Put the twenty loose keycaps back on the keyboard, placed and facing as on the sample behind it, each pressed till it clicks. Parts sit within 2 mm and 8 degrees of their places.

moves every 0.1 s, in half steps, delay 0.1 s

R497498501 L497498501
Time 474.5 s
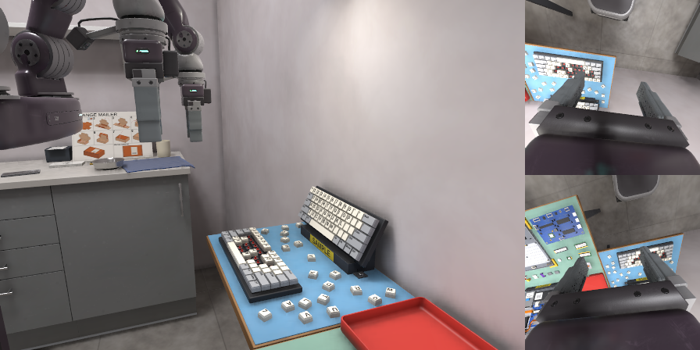C513 R458514374500600500474500597094e418399374 L455525459499600500473499596094e413412462

B504500503
B515499511
B530498521
B543497529
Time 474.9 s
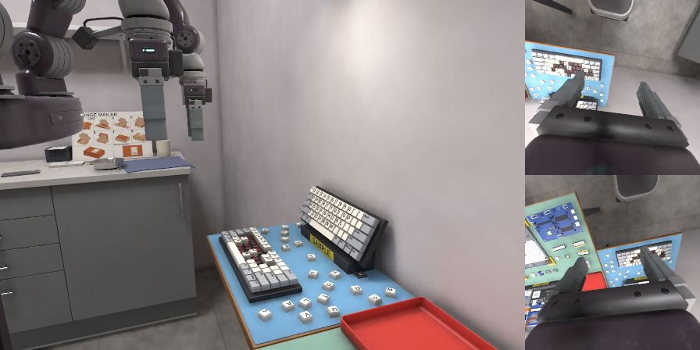C513 R461514376501600500472500596094e421399376 L457524461500600501471499596094e415412463

B550497534
B552497537
B549497535
B541498529
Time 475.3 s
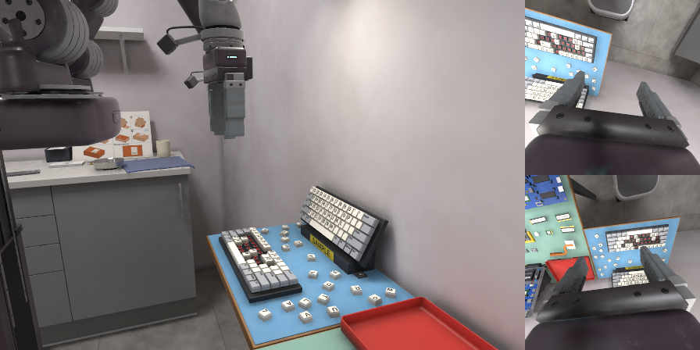C513 R488515392499600500462500593094e444399386 L475525476498600500462499592094e430412473

B529499521
B513499510
hold
hold
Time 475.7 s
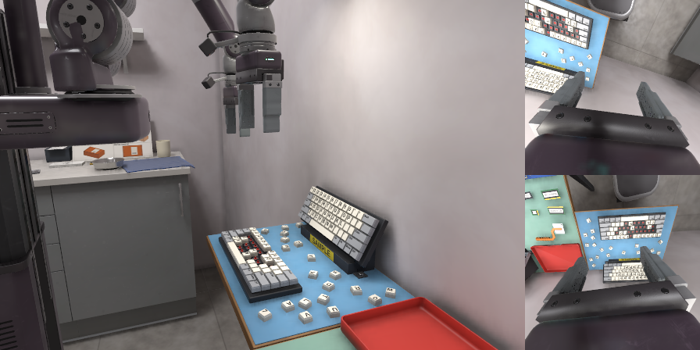C513 R498514401500600500458500591094e457399394 L481525485499600500457500590094e438412479

hold
hold
hold
hold
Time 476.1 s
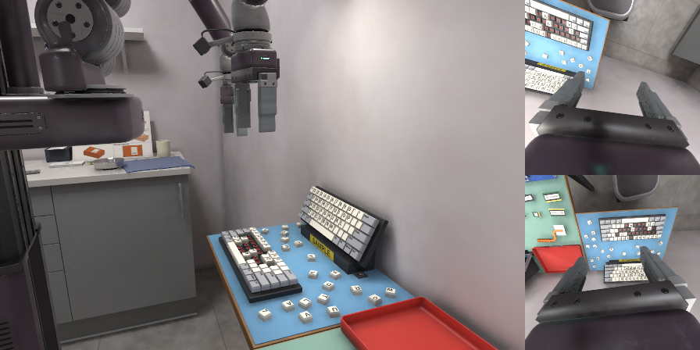C513 R497514400500600500458500591094e458399394 L480525484499600500457499590094e438412479

hold
hold
R505496504500512500460 L488488508
R519494512500526500460 L481480520
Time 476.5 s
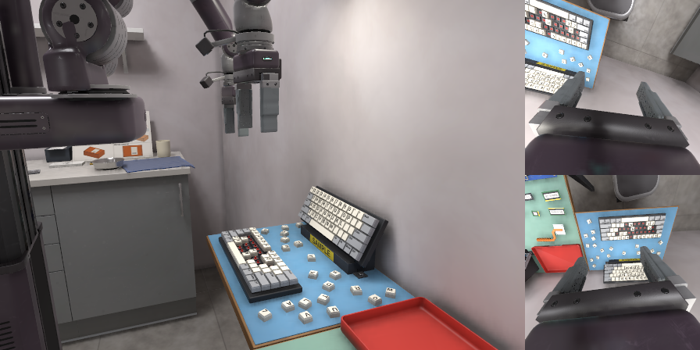C513 R498514400500600500459500591094e458399394 L480525484499600500457499590094e438412479

R538490524500548500460 L469464539
R554486532500566500465 L457450554
R560482534500576500500 L449442559
R560482534501578498500 L447442558
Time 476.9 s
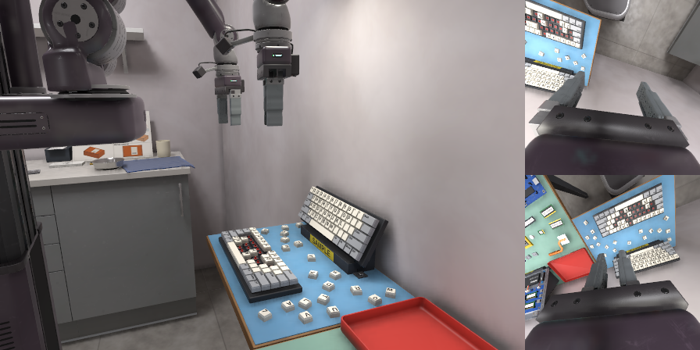C513 R507512405499600500496500600023e462401396 L474516493499600500457500590094e431407483

R557484531499574497500 L448444555
R554486528499568497500 L453448553
R537490521501550498500 L466462538
R521494513501528498500 L480478522
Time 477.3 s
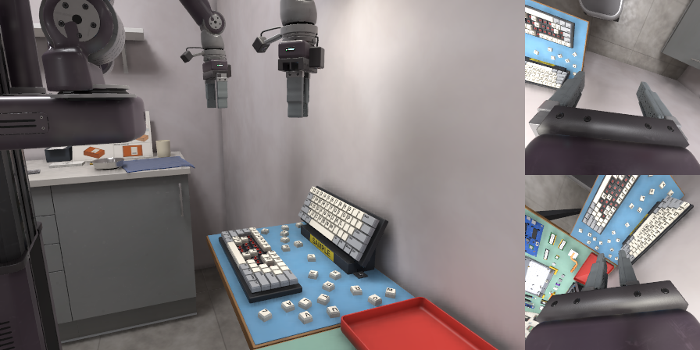C513 R519509411500600499546501589023e469404399 L464505504500600499457500590094e419400485

R507496503501512498500 L490490509
hold
hold
hold
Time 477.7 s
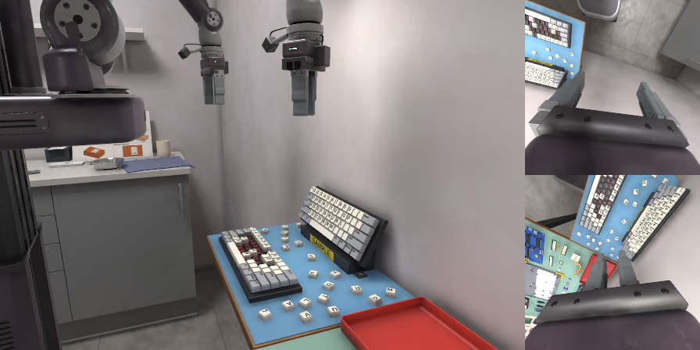C513 R521509412500600500554500584023e470405400 L463504506499600500457500590094e416399486

hold
hold
hold
R496498500 L496498499
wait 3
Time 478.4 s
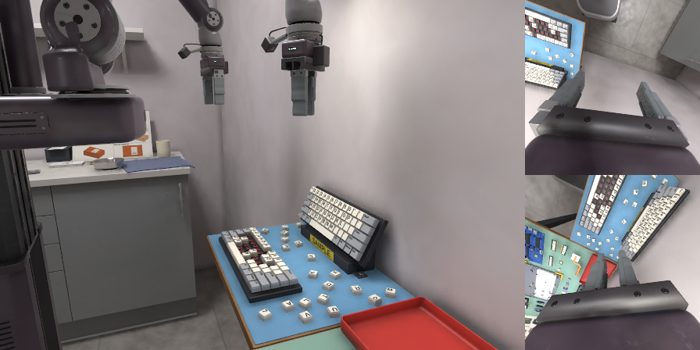C513 R521509412500600500554500584023e470405400 L463504506499600500457500590094e416399486

R498498499
R498500499 L498500499
R498508499e502510501 L498508499e500510500
R498520499e502522501 L498520499e500522500
R498532499e500534500 L497532501e500534500
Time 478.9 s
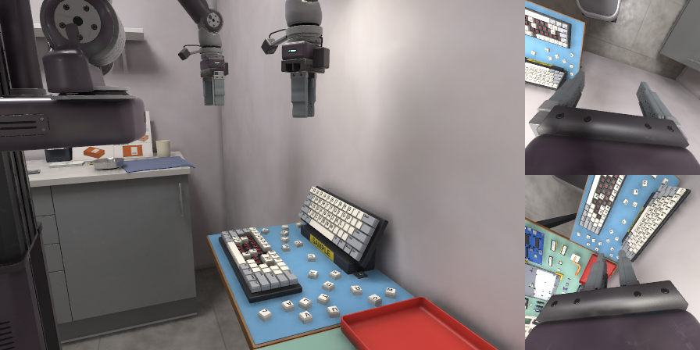C513 R521510412500600500554500584023e470405400 L463505506499600500457500590094e416400486

R498540499e502542501 L497540501e502540501
R498548499e506546500 L498550499e506544502
R498548499e506544500 L498550499e506544502
R496540499e502542501 L498540499e502540501
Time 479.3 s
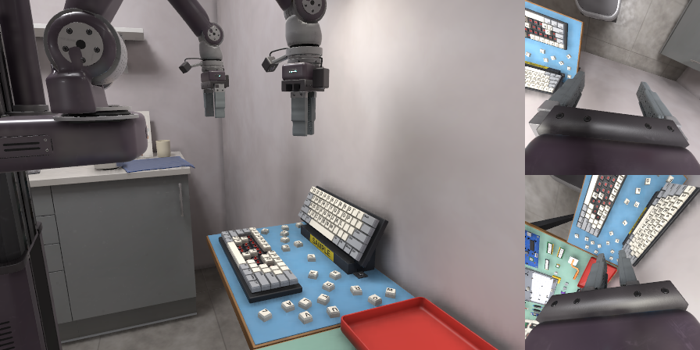C513 R521520412500600500554500584023e471414400 L462515506499600500457500590094e417408486

R496536499e498540499 L498534499e498538499
R496538499e500542500 L496538499e500542500
R498540499e502542501 L496542499e502542501
R500538500e502542501 L498540499e502540501
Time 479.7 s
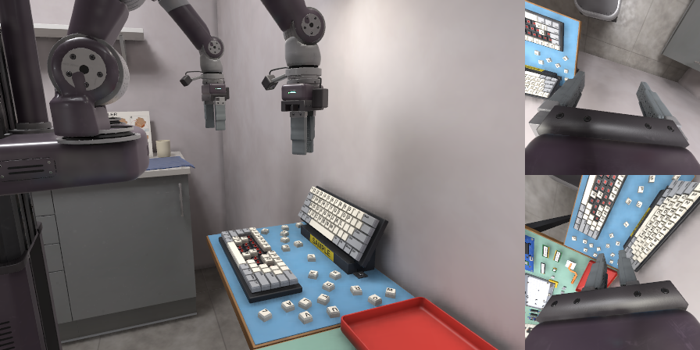C513 R521529412500600500554500584023e471422400 L462523506499600500457500590094e417417486

R500536500e500540500 L498536499e500540500
R498538499e500540500 L498536499e500540500
R496538500e500540500 L498538499e500540500
R497538501e502540501 L498538499e500542500
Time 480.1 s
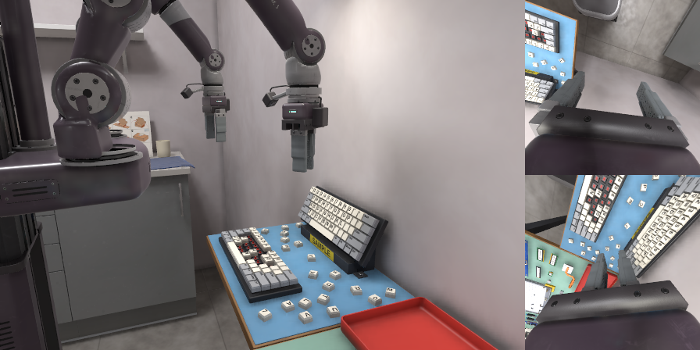C513 R521537412500600500554500584023e471431400 L462532506499600500457500590094e417425486

R498538499e502540501 L497538501e500542500
R498538499e500542500 L497540501e502540501
R498536499e500540500 L498538499e500540500
R498536499e500540500 L498536499e500540500
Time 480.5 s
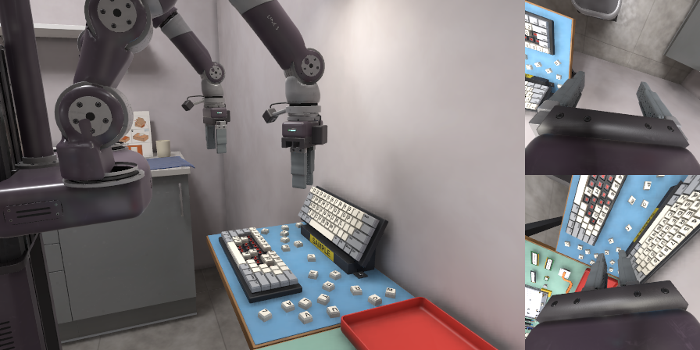C513 R521546412500600500554500584023e471440400 L462541506499600500457500590094e417434486

R498538499e500540500 L498536499e500540500
R498538499e502542501 L498540499e502540501
R498536499e500540500 L498536499e498540499
R498526499e494536498 L498526499e493536497
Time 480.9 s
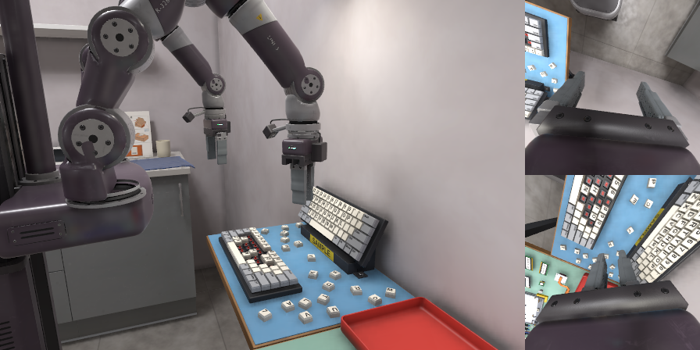C513 R521554412500600500554500584023e471448400 L463549506499600500457500590094e417443486

R498512499e494522498 L498512499e494522498
hold
hold
hold
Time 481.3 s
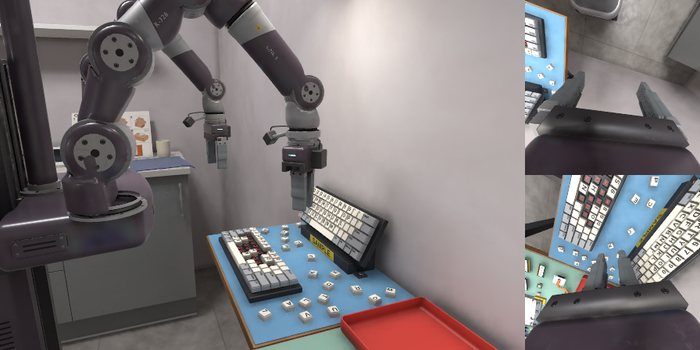C513 R521557412501600500554500584023e470453400 L462552506499600500457500590094e416447485

hold
hold
R509506488500506500500
R524516473500514500500
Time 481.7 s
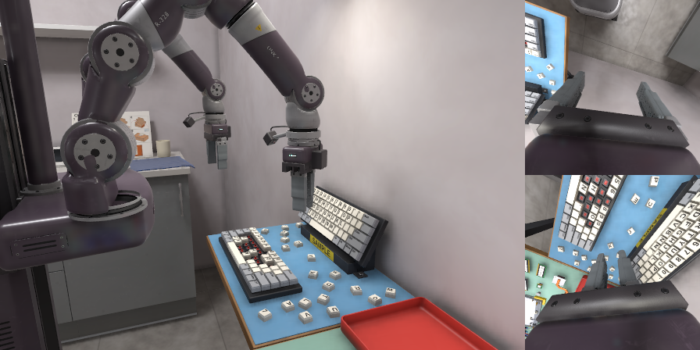C513 R521557412500600500554500584023e470453400 L463552506499600500457500590094e416447486

R550538451500526500500 L498500499
R570560431500534500500
R578576421500538500500
R577584421500540500500
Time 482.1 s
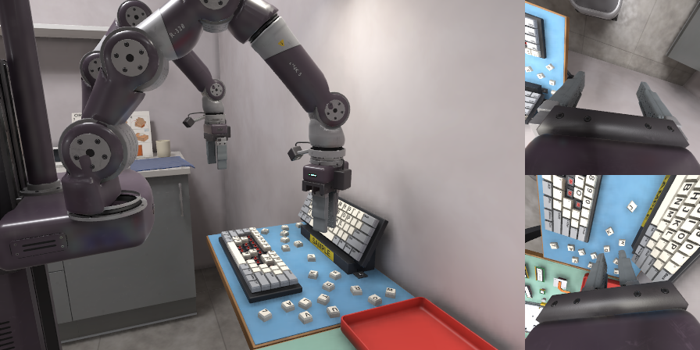C513 R533567400499600500570500572023e480460396 L463552506499600500457500590094e416447486

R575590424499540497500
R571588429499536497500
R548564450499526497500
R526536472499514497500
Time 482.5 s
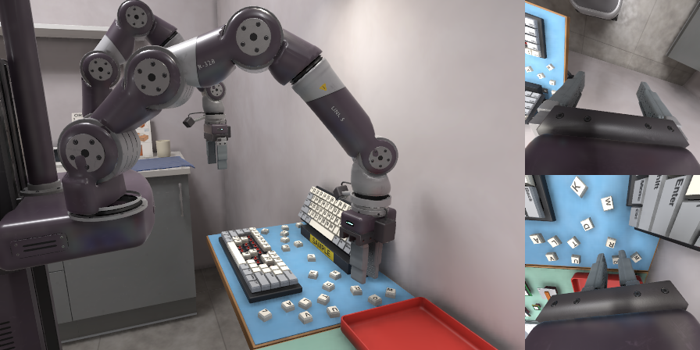C513 R548585385498600501586501550023e496478388 L463552506499600500457500590094e416447486

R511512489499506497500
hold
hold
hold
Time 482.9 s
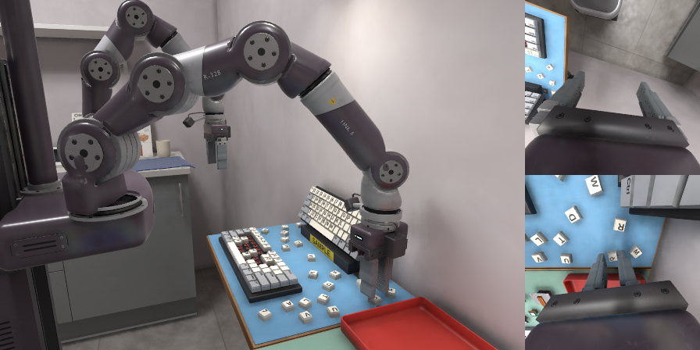C513 R550588382499600500589501546023e499483386 L462552506499600500457500590094e416447486

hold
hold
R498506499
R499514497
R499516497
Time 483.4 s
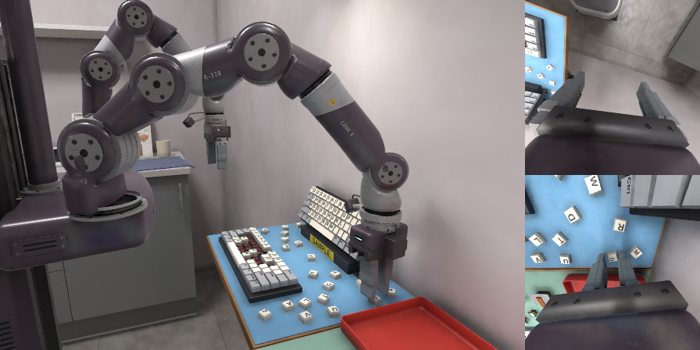C513 R550589382499600500589501546023e500483386 L462552506499600500457500590094e416447486

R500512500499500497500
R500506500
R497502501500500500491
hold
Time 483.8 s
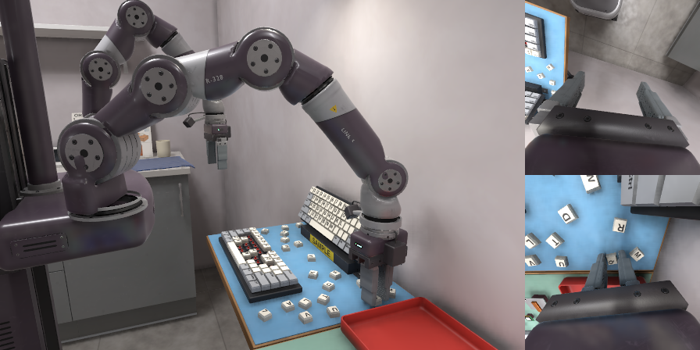C513 R551592382500600500589500546023e500485386 L463552506499600500457500590094e416447486

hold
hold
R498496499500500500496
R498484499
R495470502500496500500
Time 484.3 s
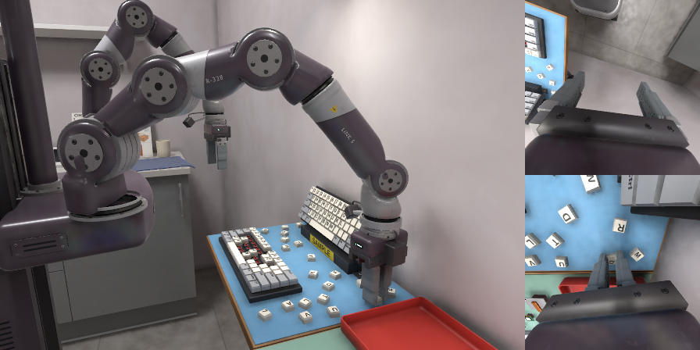C513 R550592382500600500589500546017e501485386 L463552506499600500457500590094e416447486

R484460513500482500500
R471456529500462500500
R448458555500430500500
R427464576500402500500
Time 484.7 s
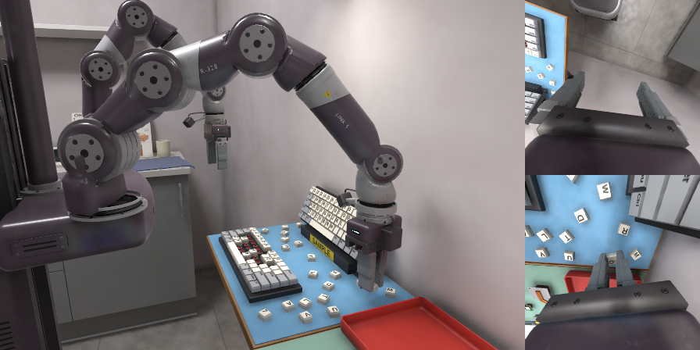C513 R548585385500600500581500558017e497479387 L463552506499600500457500590094e416447486

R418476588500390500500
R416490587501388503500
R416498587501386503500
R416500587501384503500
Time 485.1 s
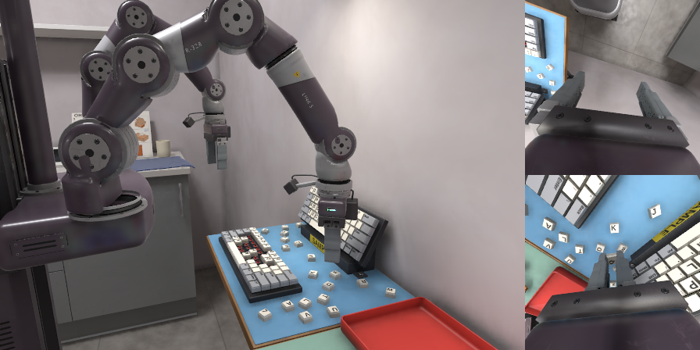C513 R532580402501600500519500598017e488468397 L462552506499600500457500590094e416447486

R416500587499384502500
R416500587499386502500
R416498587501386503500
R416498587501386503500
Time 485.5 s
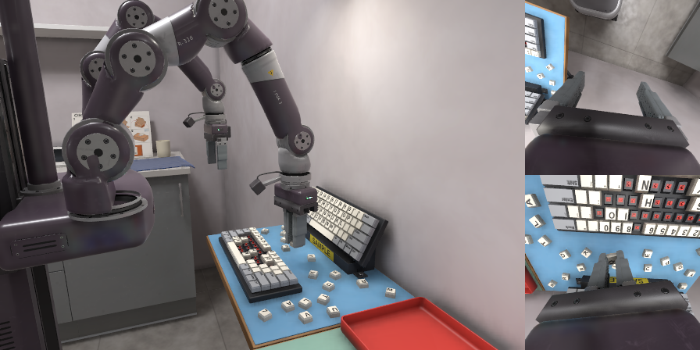C513 R516580421501600499440501580017e479464408 L462552506499600500457500590094e416447486

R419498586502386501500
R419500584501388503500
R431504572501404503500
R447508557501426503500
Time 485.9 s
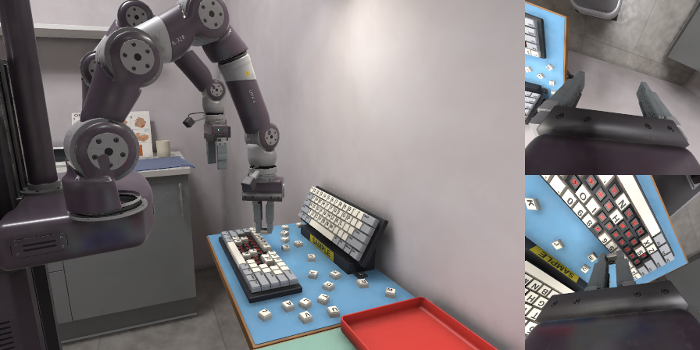C513 R499580440501600499400501509017e470462419 L462552506499600500457500590094e416447486

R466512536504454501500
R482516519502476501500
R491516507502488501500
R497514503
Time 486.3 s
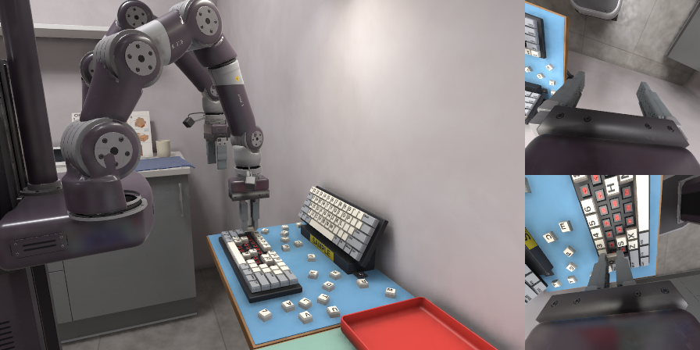C513 R491583448500600500404500471017e466464425 L462552506499600500457500590094e416447486

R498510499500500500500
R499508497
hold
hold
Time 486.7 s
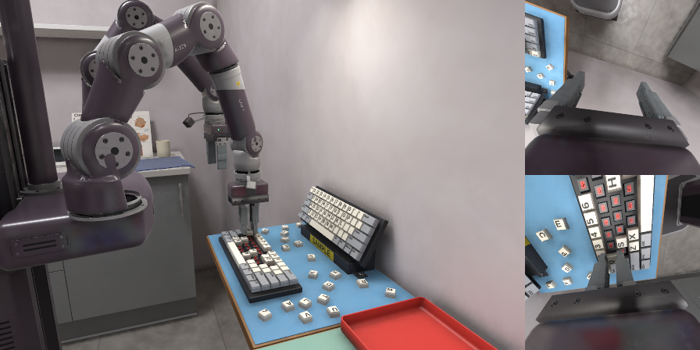C513 R491585449500600500405500470017e467465427 L462552506499600500457500590094e416447486

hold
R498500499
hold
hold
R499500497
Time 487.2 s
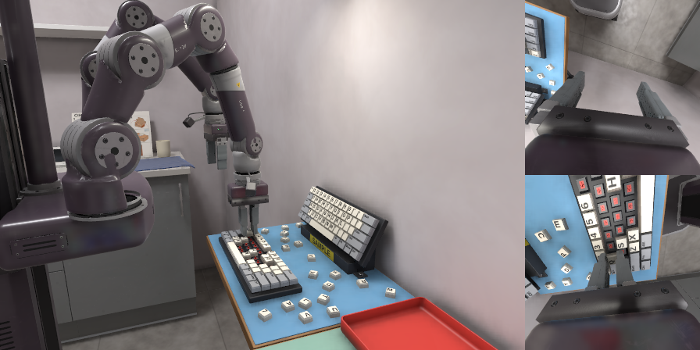C513 R491586449500600500405500470017e467466427 L462552506499600500457500590094e416447486

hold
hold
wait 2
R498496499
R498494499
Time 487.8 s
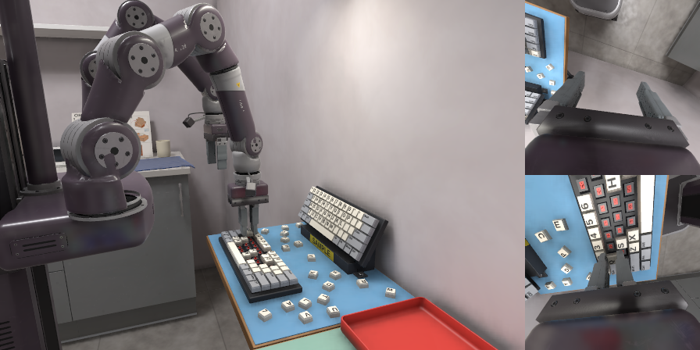C513 R491586449500600500405500470017e468466427 L462552506499600500457500590094e416447486

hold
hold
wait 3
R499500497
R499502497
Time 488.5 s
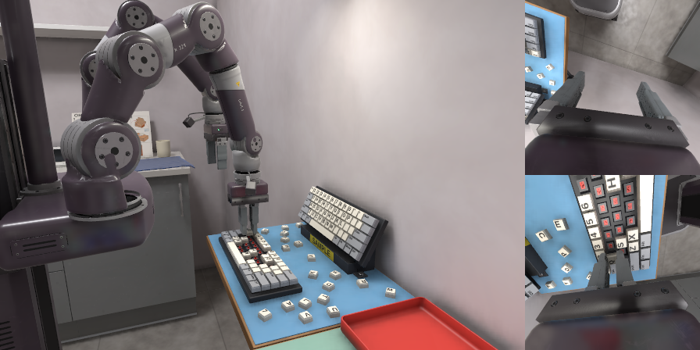C513 R491585449500600500405500470017e467465427 L462552506499600500457500590094e416447486

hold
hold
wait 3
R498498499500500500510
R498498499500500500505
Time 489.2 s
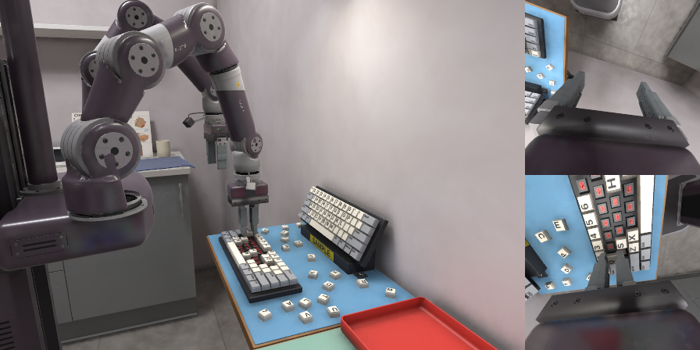C513 R491585448500600500405500470017e467466427 L462552506499600500457500590094e416447486

hold
R501500498
hold
hold
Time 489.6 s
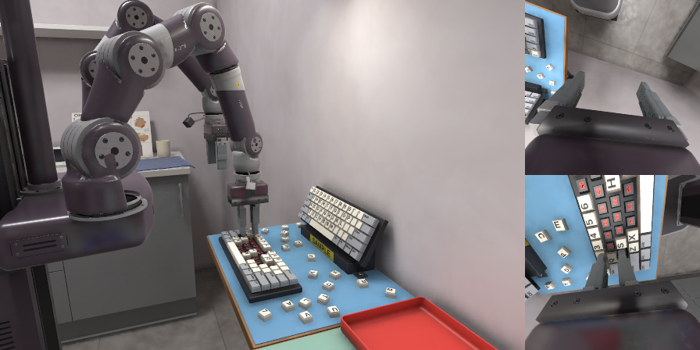C513 R491586449500600500405500470022e468466427 L462552506499600500457500590094e416447486

R498498499
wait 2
R498494499
R498490499500500500486
R499490497
hold
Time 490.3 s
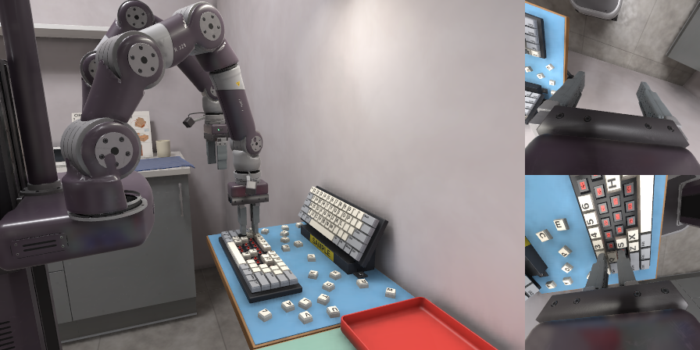C513 R491585449500600500405500470008e467465426 L462552506499600500457500590094e416447486

hold
R498502499
R498508499
R498516499
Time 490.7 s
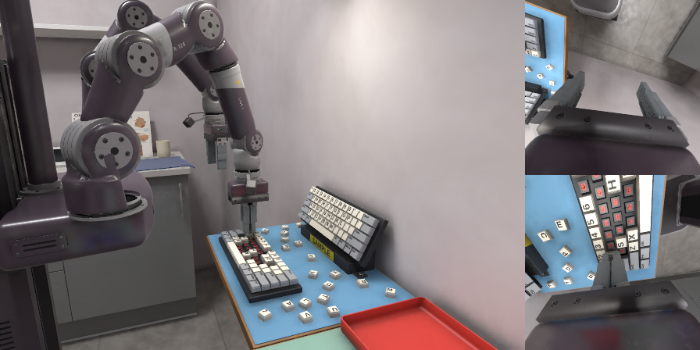C513 R491584448500600500405500470006e467465426 L462552506499600500457500590094e416447486

R498518499
R498520499
R498522499
hold
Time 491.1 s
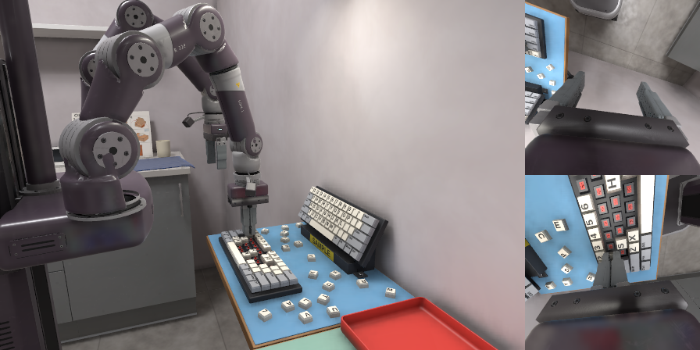C513 R491586448500600500405500470006e468466427 L462552506499600500457500590094e416447486

hold
R499502497
R500484500500498500500
R512476507500492500500
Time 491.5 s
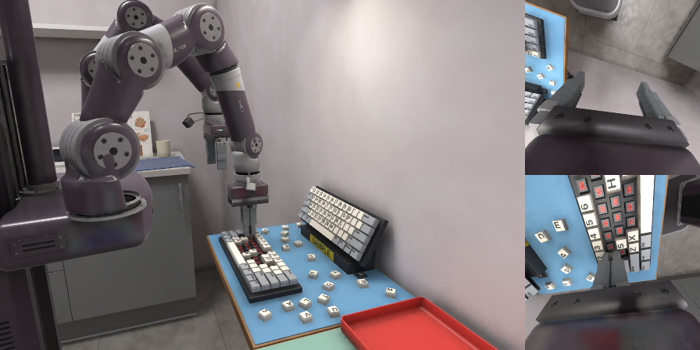C513 R491585448500600500405500470006e468466427 L462552506499600500457500590094e416448486

R528478515500482500518
R554494528500464500500
R577508544500452500500
R586524549500448500500
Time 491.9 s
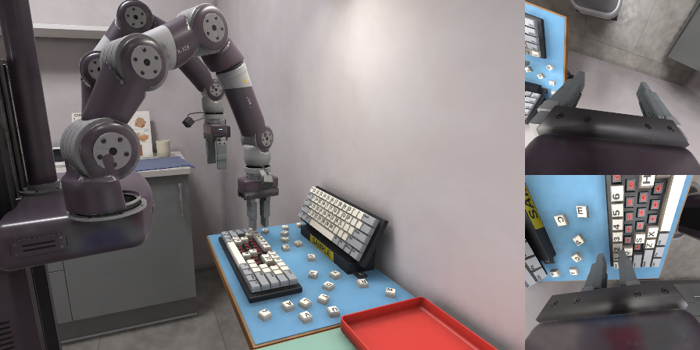C513 R500583453500600500412500452024e469466427 L462552506499600500457500590094e416447486

R579532544501450498500
R557524531501462496500
R532508517501478496500
hold
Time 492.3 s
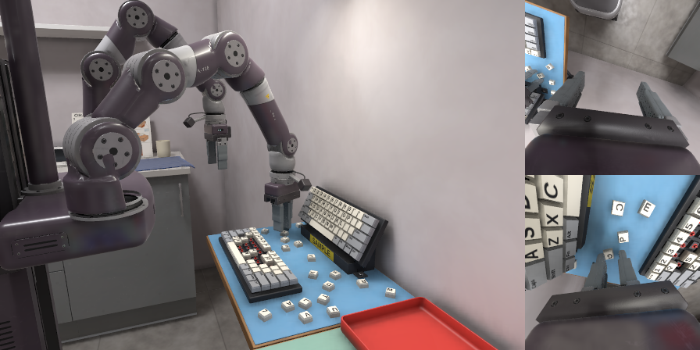C513 R514588461500600499431499427024e478477432 L463552506499600500457500590094e416447486

R502498501
R500500500502500501500
hold
R499498497500500500500
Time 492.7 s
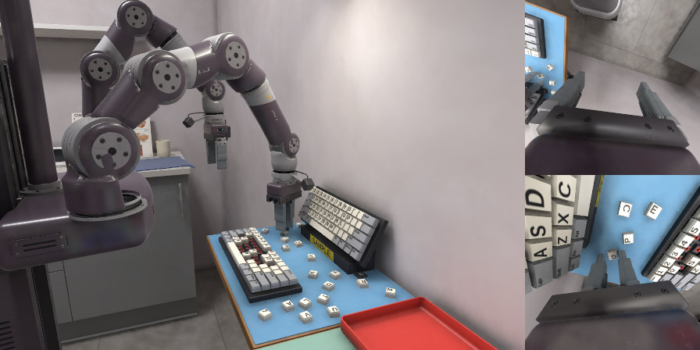C513 R515588462500600500433500426024e479478432 L462552506499600500457500590094e416447486

R499498497
hold
R498500499
R498508499
R496516499
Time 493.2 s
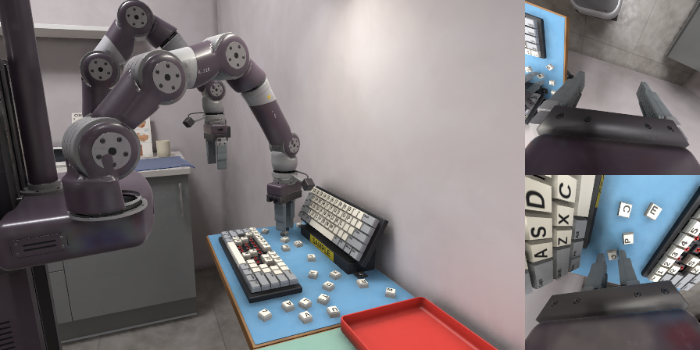C513 R515588461500600500433500426024e479478432 L462552506499600500457500590094e416447486

R498516499
R498512499
R499506497
R499502497500500500490
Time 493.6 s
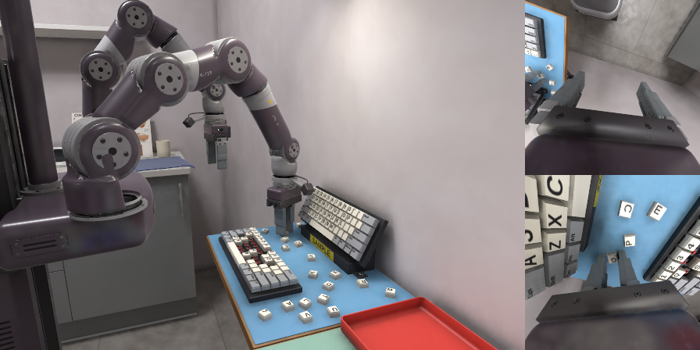C513 R515591461500600500433500426024e480480433 L462552506499600500457500590094e416447486

hold
hold
hold
R498498499500500500496
R498486499
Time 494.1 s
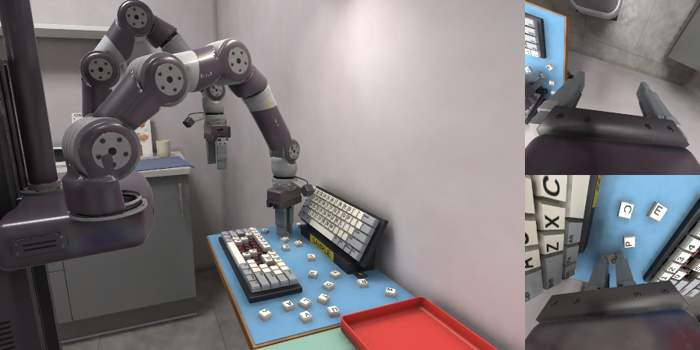C513 R515592461500600500433500426017e480481433 L462552506499600500457500590094e416447486

R497470497501502498500
R492458488500516500500
R485456477500536500500
R475458460500568500500
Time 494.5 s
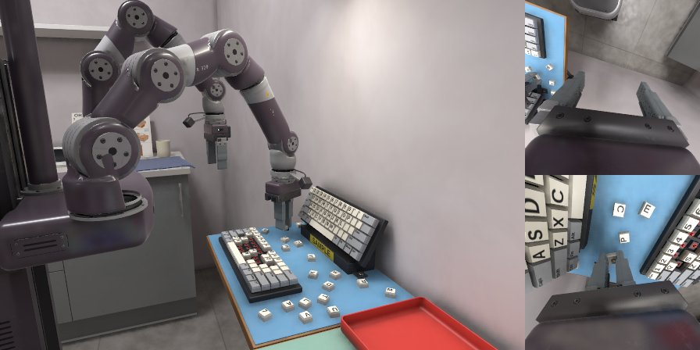C513 R514586460500600500427500432017e478476431 L462552506499600500457500590094e416447486

R464466445500596500500
R459480436499610502500
R457492434499612502500
R457498434499614502500
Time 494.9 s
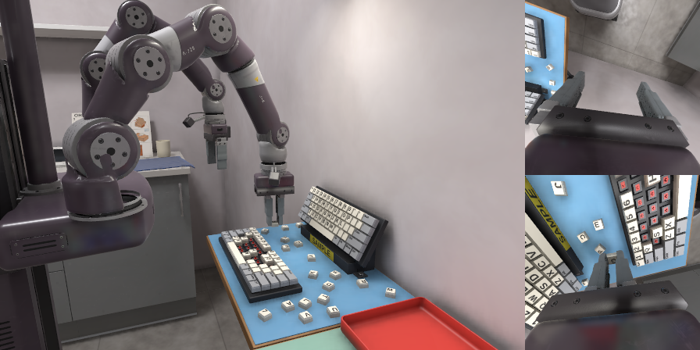C513 R507580449500600501400500495017e473467424 L462552506499600500457500590094e416447486

R459500436499612502500
R459500436499610502500e491476475 Le500502500
R458500438500608500500
R465504447500592500500
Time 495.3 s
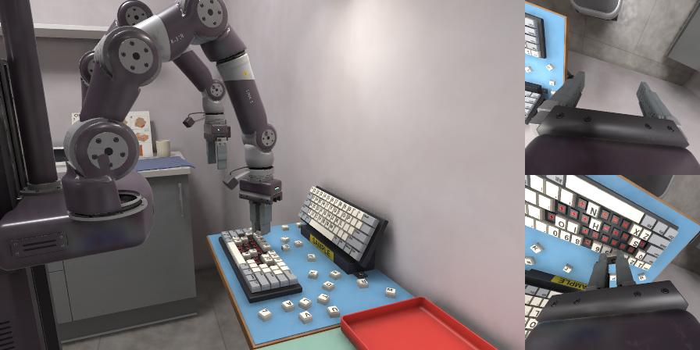C513 R498580435500600501428500570017e470461418 L462552506499600500457500590094e416448486

R473508459499572502500
R482510474497546501500
R491514486498526499500
R494516493
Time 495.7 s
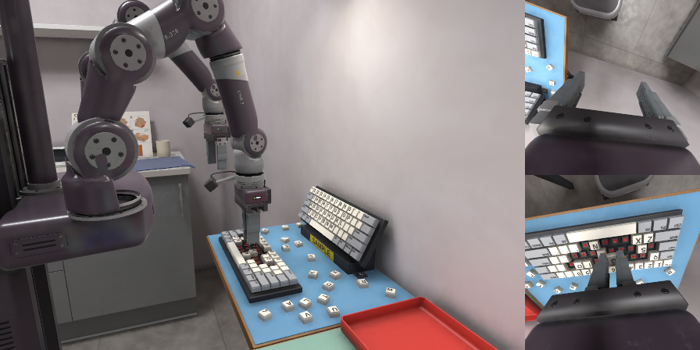C513 R493582428500600500467500594017e469460414 L462552506499600500457500590094e416448486

R496514499
R498510499
R500506500
R500502500
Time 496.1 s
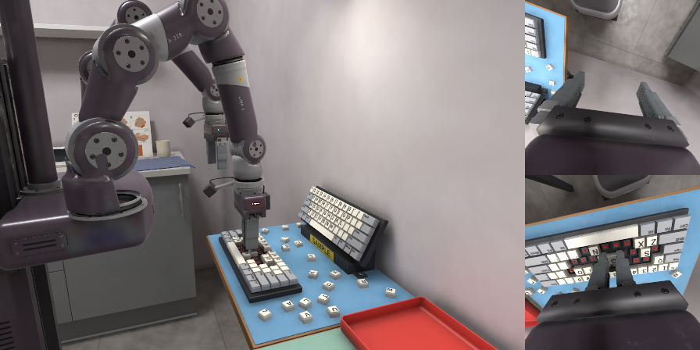C513 R492585428500600500470500595017e471462415 L462552506499600500457500590094e416448486

hold
hold
R498498499500500500510
R498498499500500500505
hold
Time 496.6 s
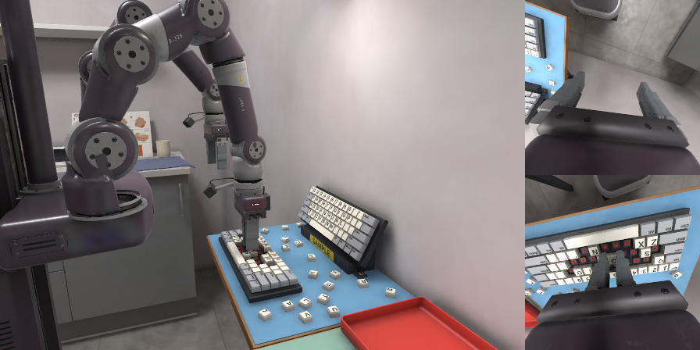C513 R492585428500600500470500595027e471462415 L462552506499600500457500590094e416448486

hold
hold
hold
hold
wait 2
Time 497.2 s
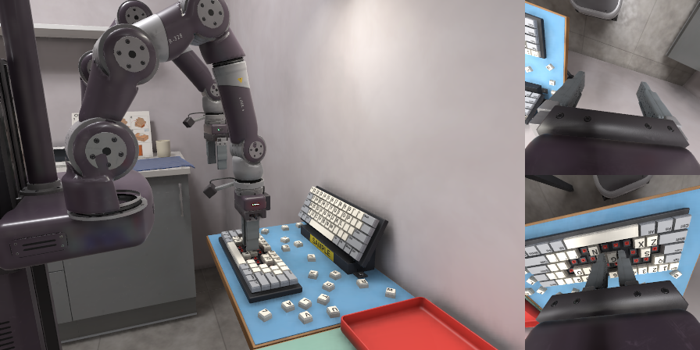C513 R493585428500600500469500595022e471462415 L462552506499600500457500590094e416448486

hold
R498494499
R498490499500500500486
hold
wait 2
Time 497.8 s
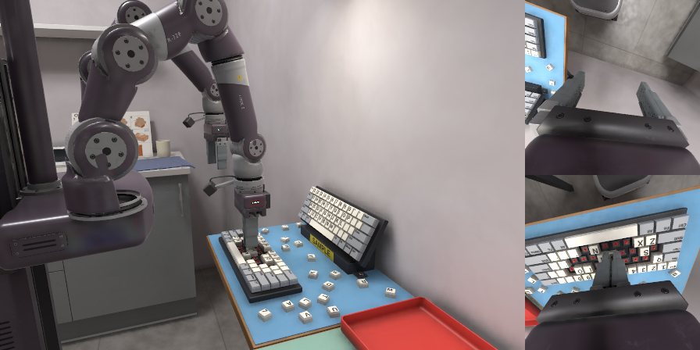C513 R493584428500600500469500595006e471461415 L462552506499600500457500590094e416448486

hold
R499508497
R499516497
R500518500
R500520500
